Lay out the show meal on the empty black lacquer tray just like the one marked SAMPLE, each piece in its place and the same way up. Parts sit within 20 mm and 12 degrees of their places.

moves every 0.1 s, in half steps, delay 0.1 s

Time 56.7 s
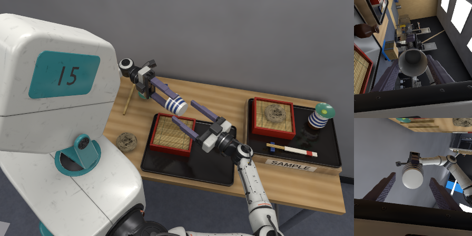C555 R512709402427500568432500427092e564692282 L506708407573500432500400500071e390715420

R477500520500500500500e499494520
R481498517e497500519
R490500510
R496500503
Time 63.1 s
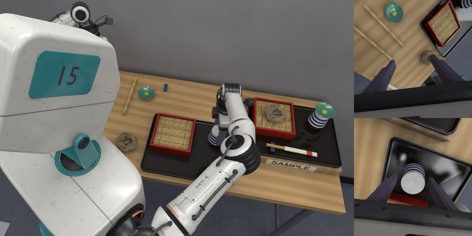C555 R552749400500600500500500400086e545657329 L441711440528593474567462437095e362677424

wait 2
R500482500 L514512510503494504460
R500464500 L528526522505488507460
R502446498 L546538531508482511460
R507430495 L559546539510478512460
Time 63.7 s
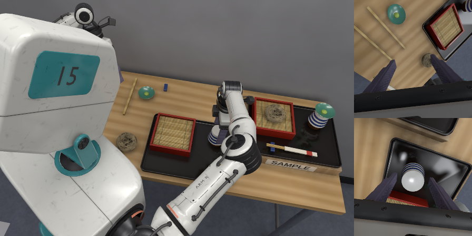C555 R552743400500600500500500400086e546653328 L445715443525594478573466440072e368681427

R519420483 L569552547515474514479
R531420470 L576558552516470513500
R537434465 L580558553518468513500
R535452466 L580558553518468513500
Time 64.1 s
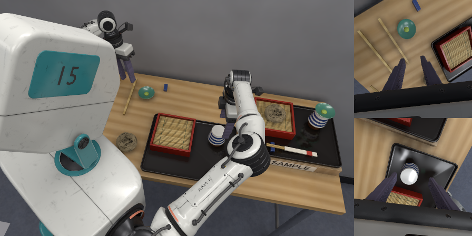C555 R556728396500600500500500400086e548646323 L459726452519598490585478452041e381686431

R530468473 L580560553520468511500
R521478480 L578560556520468509500
R510490490 L578558556521470507500e589508497
Re498494498 L578556554521470507500
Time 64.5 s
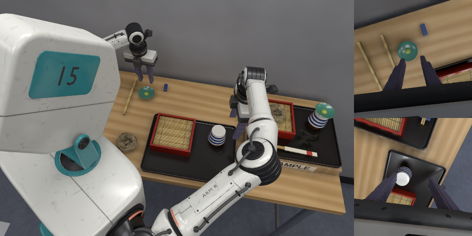C555 R562720390500600500500500400086e551642317 L476739464510599506596492472040e402690433

L569550549521472505500
L560542541519476503500
L546534533514482502500
L532522523512488500500
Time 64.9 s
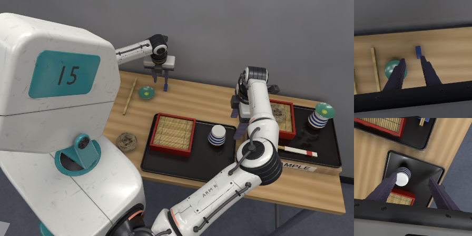C555 R563719390500600500500500400086e550642317 L493751475501598522600500494040e426691429

L516510513
L505504505
hold
hold
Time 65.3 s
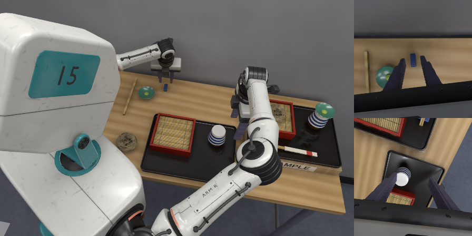C555 R563719390500600500500500400086e550642317 L496753478501597526600500497040e428691428

L500518500500504500500
L498536500500508500500
L498540500500508500500
L498534502500506500500
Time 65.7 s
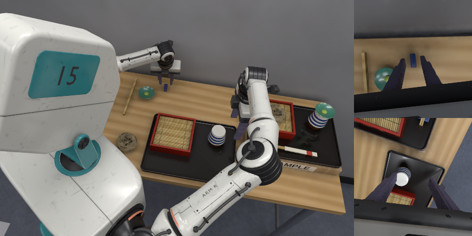C555 R563719390500600500500500400086e550642317 L496757478501597526600500494040e428693427

L500526502
L500522500500502500460
L500514500
L500506500
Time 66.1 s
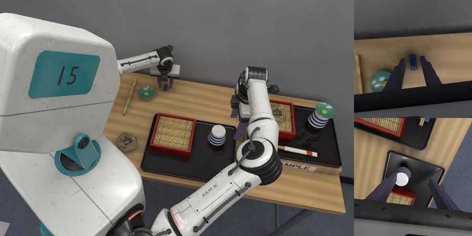C555 R563719390500600500500500400086e550642317 L496764478502597526600500491040e428696426

L500502500
hold
hold
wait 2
L500480498
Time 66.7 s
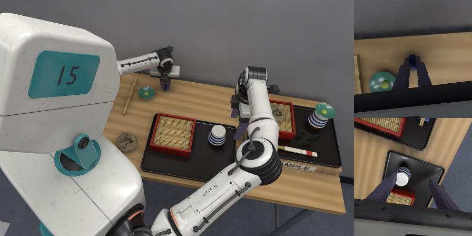C555 R563719390500600500500500400086e550642317 L496764478502597526600500491017e428696426

L500456498
L501430494500506502500
L501416482497514505500
L501424459493534509500e490468514
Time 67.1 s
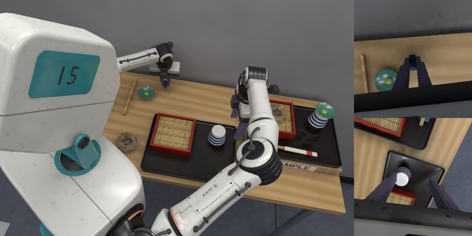C555 R563719390500600500500500400086e550642317 L496756477502597526599501489017e426693428

L501448437492552514500e488474512
L502474427491562516500
L503490424489564516500
L501500425488564514500
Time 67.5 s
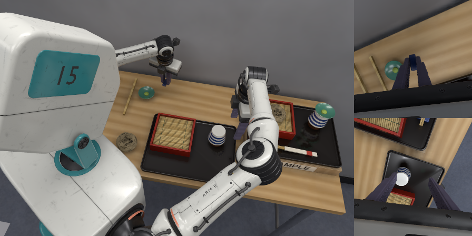C555 R563719390500600500500500400086e550642317 L496743463502598519586508449017e423688430

L501502423490564512500
L501502423490564510500
L503502422488564510500
L503502424487564508500
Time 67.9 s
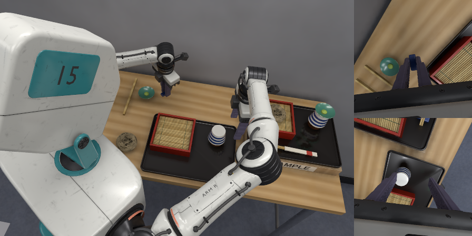C555 R563719390500600500500500400086e550642317 L497743446501599511550509414017e423689430

L503502424489564506500
L503502424489564506500e506498499
L503502424489566504500
L503500424488566502500
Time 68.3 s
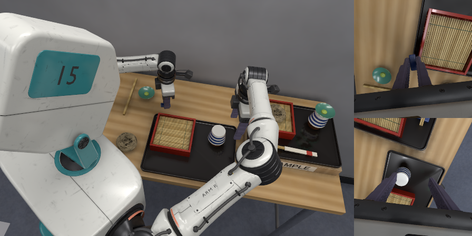C555 R563719390500600500500500400086e550642317 L498744429499600503502503400017e424689430

L501500425488564502500
L501500425488564500500
L503500422488564498500
L503500424488564498500
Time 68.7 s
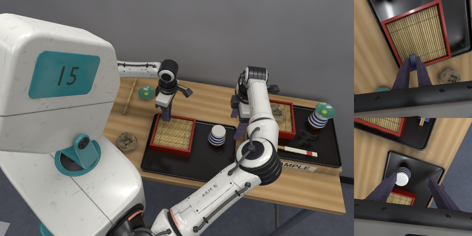C555 R563719390500600500500500400086e550642317 L498744412499600495453495412017e427691428

L503500424487564496500
L501500425487564494500
L501500425488564492500
L503500424488564492500
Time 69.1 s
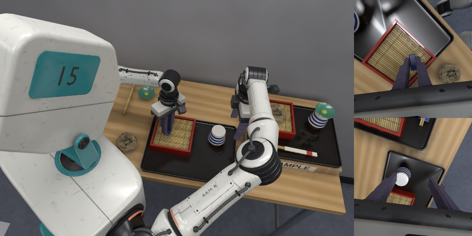C555 R563719390500600500500500400086e550642317 L499744397497599487420490441017e430692426

L503502424486564490500
L503510424486564490500
L502522427486560488500e518514485
L502542441488548490500
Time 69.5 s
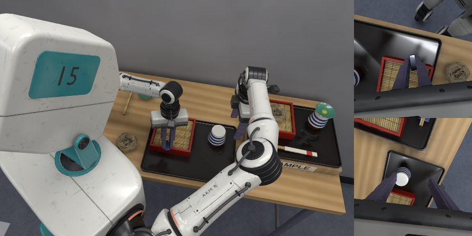C555 R563719390500600500500500400086e550642317 L499745378496598479400494494017e436696422

L501560457492536491500
L502556475495520495500
L501540492497506496500
L500520500
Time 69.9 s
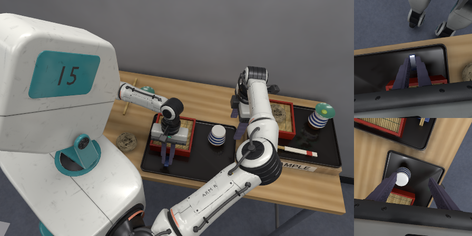C555 R563719390500600500500500400086e550642317 L500757370495597474401500517017e436702420

hold
L500500502
hold
L500500500
hold
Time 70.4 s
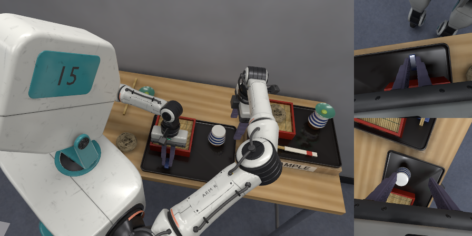C555 R563719390500600500500500400086e550642317 L500758370496597474401500517017e435702420

L500506500
L500518500
L500524500
L500520500
L500514500500500500515
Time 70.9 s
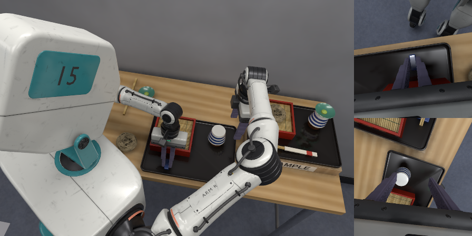C555 R563719390500600500500500400086e550642317 L500762370496597474401500517017e434704419

hold
hold
hold
hold
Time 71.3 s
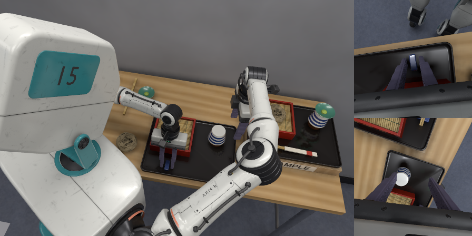C555 R563719390500600500500500400086e550642317 L500763370496597474401500517032e434704419

hold
L500480500
L498456502500500500540
L485436509500502500540
L465428520500504500540
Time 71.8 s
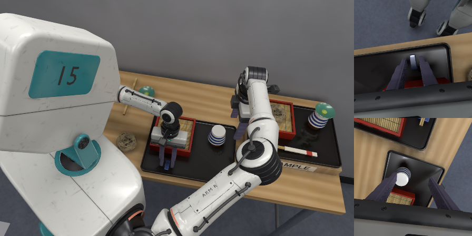C555 R563719390500600500500500400086e550642317 L500759370496597474401500517032e435702420

L435442537500508500540
L411462552500512502540
L398476558500512502540
L396480558500512502540
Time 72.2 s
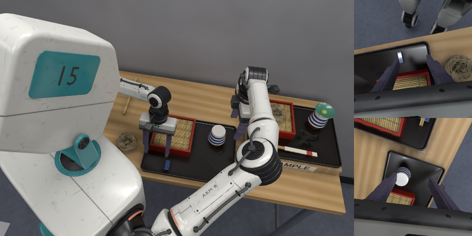C555 R563719390500600500500500400086e550642317 L486746378495597475403501522072e424697427

L396480558498512502540
L400486557498512502523
L419514546500510502500
L445540532500508502500
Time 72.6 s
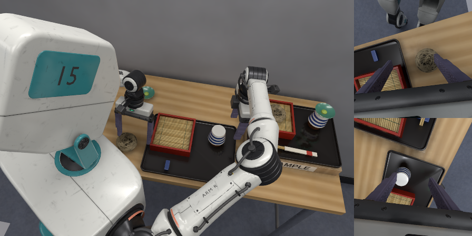C555 R563719390500600500500500400086e550642317 L462742392493597476405501532112e395692432

L472546517
L491538506
L498522500500500502500
hold
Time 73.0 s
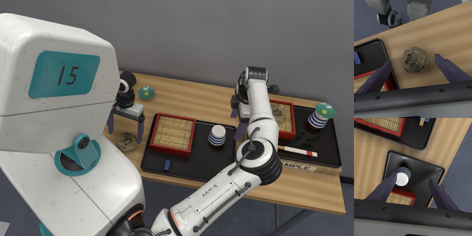C555 R563719390500600500500500400086e550642317 L456751395491597476406500534116e390694431

hold
hold
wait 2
L502520500
L504540501
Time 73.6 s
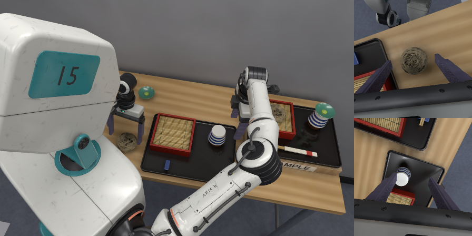C555 R563719390500600500500500400086e550642317 L456752395491597476406500534116e390694431

L502544502
L502538500
L502532500e500504498
L500524500500500500460
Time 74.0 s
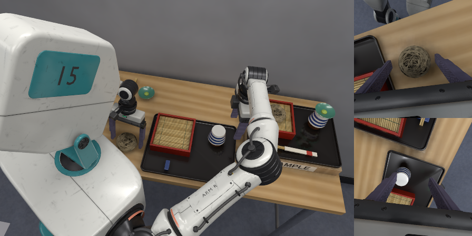C555 R563719390500600500500500400086e550642317 L457761395491597476406500534116e390698429

L500514500500500500460
L500508500500500500460
hold
hold
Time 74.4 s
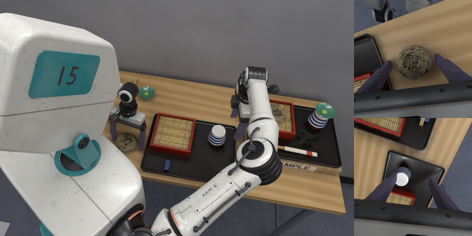C555 R563719390500600500500500400086e550642317 L457764395491597476406500534108e390698429

L500500500500500500460
L500500500500500500490
L500500500500500500490
L500500500500500500490
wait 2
L500480500
L502458500
